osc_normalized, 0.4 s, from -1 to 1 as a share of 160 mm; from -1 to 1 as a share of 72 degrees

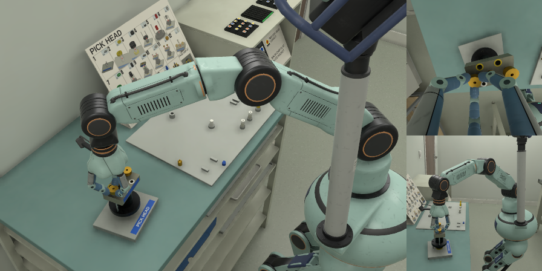R 358 536 158, 1 0 -100, -40 -92 0, 18, tips 0 -17 146, 16 8 146, -14 9 146. Base. Camera -285 889 1041, 49 -52 -70, -72 -69 1

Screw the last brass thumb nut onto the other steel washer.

[0.002, -0.004, 0.001, 0.000, 0.000, 0.078, 0.68, -0.013, -0.128, 0.058, 0.188, 0.060, 0.102, -0.126, 0.104, 0.076, 0.000, 0.000, 0.000]
